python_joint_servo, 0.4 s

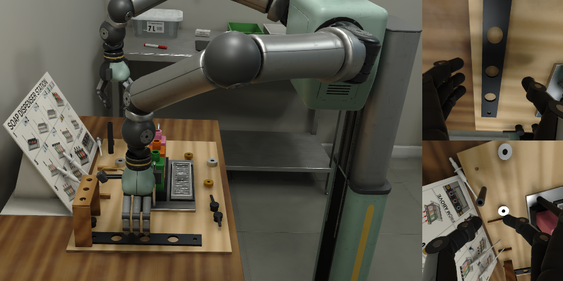R joints 109 19 -127 72 -65 27 -25, 643 -188 187, -1 1 -100, -98 20 1, 29, tips 0 -24 145, 23 98 133, 0 22 146, -23 103 129. L joints 101 40 -128 97 -59 5 -126, 535 269 76, 0 0 -100, -3 -100 0, 83, tips 0 53 145, 23 -48 147, 0 -48 147, -23 -48 147. Torso joints 837. Base. Camera 455 1258 764, -8 -90 -43, -100 6 6
right.servo_j([1.900, 0.330, -2.222, 1.257, -1.142, 0.469, -0.443])
right.gripper.move(0.029)
right.move_thumb(0.000, -0.024, 0.145)
right.move_index(0.023, 0.098, 0.133)
right.move_middle(0.000, 0.022, 0.146)
right.move_ring(-0.023, 0.103, 0.129)
left.servo_j([1.770, 0.692, -2.226, 1.691, -1.030, 0.087, -2.197])
left.gripper.move(0.083)
left.move_thumb(0.000, 0.053, 0.145)
left.move_index(0.023, -0.048, 0.147)
left.move_middle(0.000, -0.048, 0.147)
left.move_ring(-0.023, -0.048, 0.147)
torso.move(0.837)
base.move(0.000, 0.000, 0.000)

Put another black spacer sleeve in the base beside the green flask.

right.servo_j([1.830, 0.296, -2.227, 1.120, -1.135, 0.467, -0.545])
right.gripper.move(0.030)
right.move_thumb(0.000, -0.025, 0.145)
right.move_index(0.023, 0.102, 0.129)
right.move_middle(0.000, 0.023, 0.146)
right.move_ring(-0.023, 0.102, 0.130)
left.servo_j([1.772, 0.695, -2.225, 1.697, -1.030, 0.084, -2.192])
left.gripper.move(0.081)
left.move_thumb(0.000, 0.050, 0.145)
left.move_index(0.023, -0.049, 0.147)
left.move_middle(0.000, -0.049, 0.147)
left.move_ring(-0.023, -0.049, 0.147)
